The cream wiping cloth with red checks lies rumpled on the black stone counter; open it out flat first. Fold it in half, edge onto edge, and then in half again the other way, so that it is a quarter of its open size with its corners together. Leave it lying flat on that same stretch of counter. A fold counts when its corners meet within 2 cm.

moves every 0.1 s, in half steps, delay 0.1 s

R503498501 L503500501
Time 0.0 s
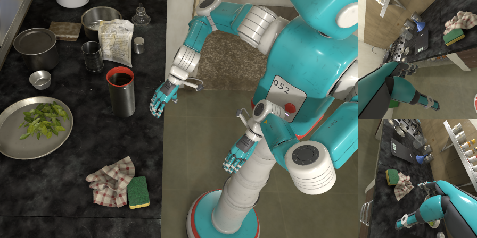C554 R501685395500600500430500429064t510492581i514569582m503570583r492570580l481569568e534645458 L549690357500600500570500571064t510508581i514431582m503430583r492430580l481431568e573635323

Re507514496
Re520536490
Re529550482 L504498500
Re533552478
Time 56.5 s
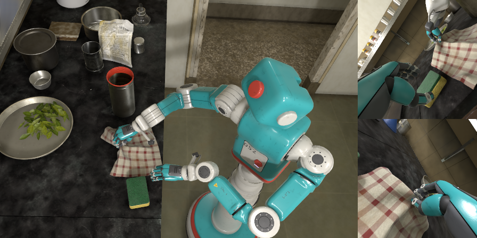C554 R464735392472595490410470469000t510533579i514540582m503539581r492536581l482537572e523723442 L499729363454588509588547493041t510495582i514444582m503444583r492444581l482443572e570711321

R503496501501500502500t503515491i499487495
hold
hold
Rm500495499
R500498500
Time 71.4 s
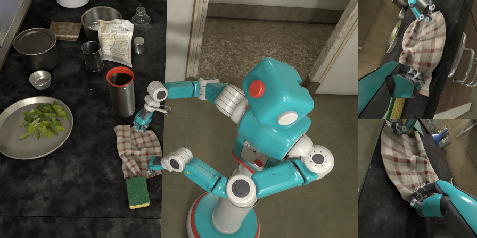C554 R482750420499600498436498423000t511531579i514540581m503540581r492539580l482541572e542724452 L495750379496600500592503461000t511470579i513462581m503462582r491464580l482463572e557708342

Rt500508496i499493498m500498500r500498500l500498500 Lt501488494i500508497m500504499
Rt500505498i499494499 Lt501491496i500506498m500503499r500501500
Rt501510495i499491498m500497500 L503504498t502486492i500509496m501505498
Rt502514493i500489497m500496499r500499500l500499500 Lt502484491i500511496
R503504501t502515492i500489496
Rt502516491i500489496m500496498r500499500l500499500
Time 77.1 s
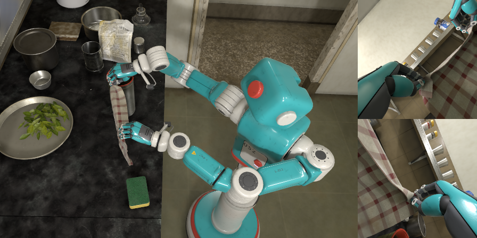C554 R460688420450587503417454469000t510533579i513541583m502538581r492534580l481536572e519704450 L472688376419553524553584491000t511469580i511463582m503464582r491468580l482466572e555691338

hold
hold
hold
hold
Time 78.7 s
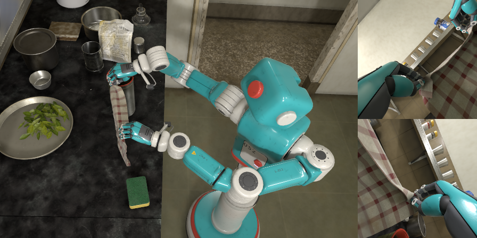C554 R460688420450587503417454469000t510533579i513541583m502538581r492534580l481536572e519704450 L472688376419553524553584491000t511469580i511463582m503464582r491468580l482466572e555691338

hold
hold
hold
R504518500502498496500 L504512500
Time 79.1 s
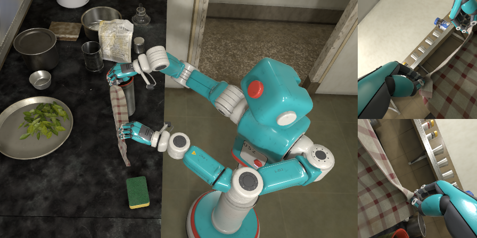C554 R460688420450587503417454469000t510533579i513541583m502538581r492534580l481536572e519704450 L472688376419553524553584491000t511469580i511463582m503464582r491468580l482466572e555691338

R503538501505496492500 L504528500e500518504
R503550501505494490500 L504540500e500524504
R502552499504492488500 L504542500e501528506
R502538499504492488500 L504530500e501522506
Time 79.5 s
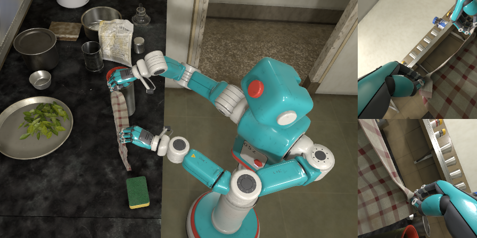C554 R460698420456590504415461464000t510533579i513541583m502538581r492534580l481536572e521707451 L471696376419553524553584491000t511469580i511463582m503464582r491468580l482466572e555696338

R510522501504492488500 L513518502e502510499
R546524510503486482500 L547522509499500498500e515514470
R583534518501480474500 L586536515498500497500e527526448
R600546519499476471500 L605548518498498492500e533534450
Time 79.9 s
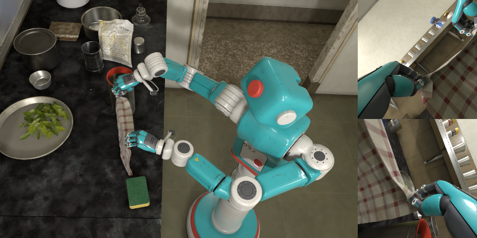C554 R469704421469595502415473455000t510532579i513541583m502538581r492534580l481536572e526712452 L480702378420554524554584490000t511469580i511463582m503464582r491468580l482466572e559700332

R599554520497476469500 L602554518498496485500
R589562519497476469500 L590560518499494479500e525540480
R579568515497476469500 L581566519497494476500e524550493
R574570514499476468500e564524506 L576570517496494474500t502482490m500505498e523552500
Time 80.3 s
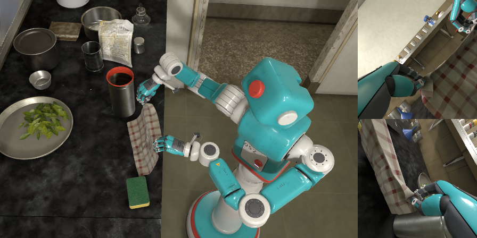C554 R488718425491600497420491440000t510532579i513541583m502538581r492534580l481536572e538722452 L500715381427565520565576492000t511469580i511463582m503464582r491468580l482466572e565709327

R569570514499476468500e567510511 L572570515496494474500
R565568515499478471500e561510505 L566566512496494474500
R557562512497482476500 L557560510496492474500t502482489i502512495
R545552508499490487500 L545550508497492476500i502513495m501505497r500501500l500501500
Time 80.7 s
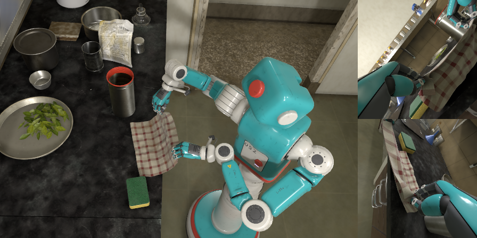C554 R502732427512599495431505428000t510532579i513541583m502538581r492534580l481536572e551725453 L514730384439578514578562493000t511469580i511463582m502464582r491468580l482466572e569717327

R534540505501496495500 L533540508498494478500
R521526504 L519526505499496482500
R511514503 L511514503497498488500m500505497
R505506501 L505506501499498494500
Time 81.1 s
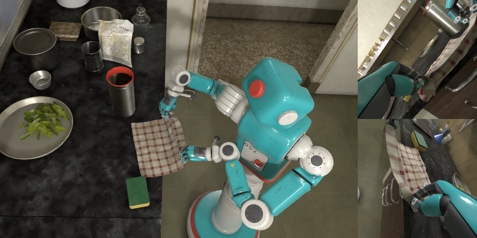C554 R506739428515599496432507427000t510532579i513541583m502538581r492534580l481536572e558727451 L518736385450586511586551495000t512469580i512463582m503465582r491469580l481467572e569719329

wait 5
L502498499
hold
hold
hold
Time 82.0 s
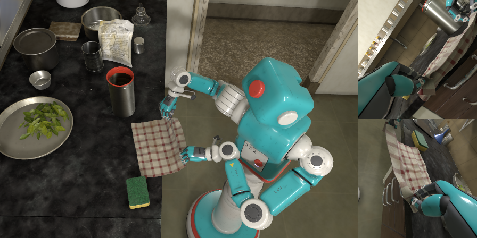C554 R506739428515599496432507427000t510532579i513541583m502538581r492534580l481536572e558727451 L518736385451586511586550496000t512469580i512463582m503466581r491469580l481467572e569719329

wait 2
R501474495497498502500 L498474497499500503500e500500500
R501448490494496501500e481470526 L494448494500500507500e497498499
R499426487493496500500e469458533 L490428492501500509500e492488498
R500414488491496501500 L490416492502500511500
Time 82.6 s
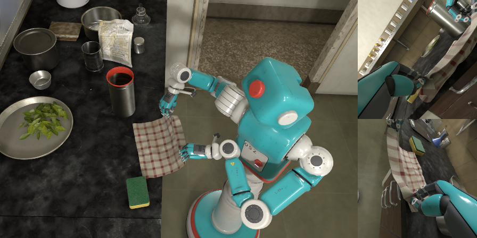C554 R506730426515599493434505425000t510532579i513541583m502538581r492534580l481536572e554722455 L517727384447584511585553496000t512469580i512463582m503466581r491469580l481467572e568718329

R501410490491496501500 L492412491501500513500e478452490
R503412493491496501500e462450526 L493412492499500514500e474428483
R506412494491496501500e465444523 L495412496500500516500e474416483
R507416496492496502500 L498418497500500516500e483418487
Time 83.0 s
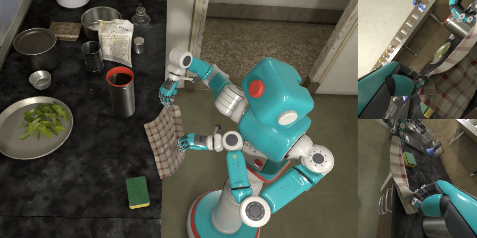C554 R506711425514598487436499423000t510532579i513541583m502538581r492534580l481536572e546712460 L514708382439579511579561496000t512469580i512463582m503466581r491469580l481467572e563705327

R505436497494496501500 L498438497501500513500e492432491
R502462496 L496462498501500509500e498450492
R496498498502500499500 L493498497e500474496
R492528498505504497500 L490528499500502500500e502502496
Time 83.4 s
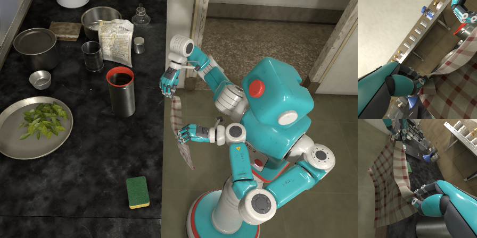C554 R506703424514598486437498422000t510532579i513541583m502538581r492534580l481536572e541708460 L513701382434574512575567496000t512469580i512463582m503466581r491469580l481467572e562694325

R487550498508506498500 L486552497499504498500e506534499
R485564498510508497500 L484568496499504498500
R482570497512508497500e509524492 L481574495500504496500
R478570495513510499500 L479572496500504496500e512562509
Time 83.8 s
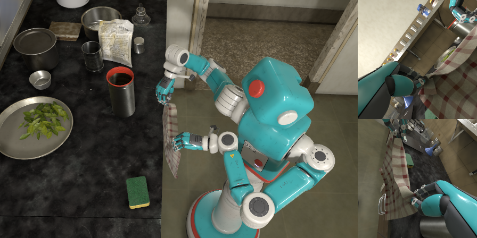C554 R502716424516598492433505426000t510532579i513541583m502538581r492534580l481536572e544712460 L509714381436576513576565494000t512469580i512463582m503466581r491469580l481467572e564702325

R469566495514514503500 L472568496500504496500e514570515
R463562497515518505500 L465566496499506494500e512562521
R460560496516520507500 L460564496499506494500e507546524
R459560494516520507500 L458562497497504495500e504538530
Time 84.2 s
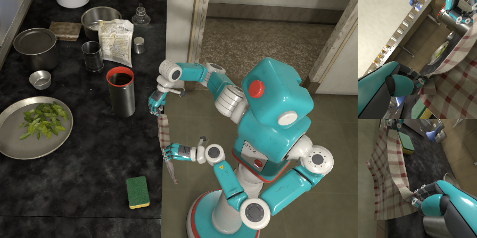C554 R494730423514599501424511435000t510532579i513541583m502538581r492534580l481536572e544714459 L501728380440579515578562490000t512469580i512463582m503466581r491469580l481467572e566715328

R459558494514520508500 L460560496497504495500
R460554496514518508500 L460554496500504496500
R463542497513516506500 L463542497500504496500
R463528497511516507500 L465530496498504497500
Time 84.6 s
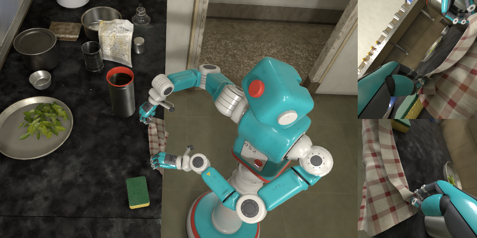C554 R485741422510599509416513447000t510532579i513541583m502538581r492534580l481536572e540714457 L492740380443581516580559487000t512469580i512463582m503466581r491469580l481467572e565719335

R465522496511516507500 L465522496
R465522496510514505500 L466520497498502497500
R467520496509514504500 L470518497
R472516496509512504500 L475514497499502498500
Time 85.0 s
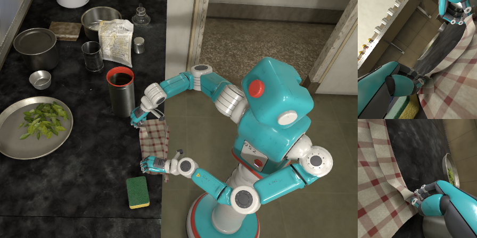C554 R476746422508598516410514458000t510532579i513541583m502538581r492534580l481536572e533713455 L484745379445582515581556485000t512469580i512463582m503466581r491469580l481467572e562717341

R485508498 L486508497
hold
R504498500501500502500
hold
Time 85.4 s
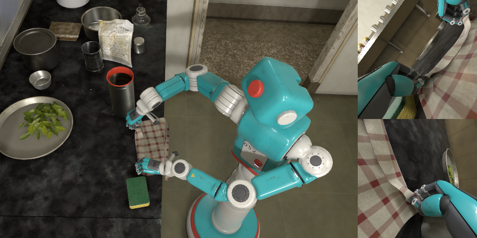C554 R474748421507598519409514461000t510532579i513541583m502538581r492534580l481536572e531712455 L482746379446583516581556484000t512469580i512463582m503466581r491469580l481467572e561717343

hold
hold
hold
hold
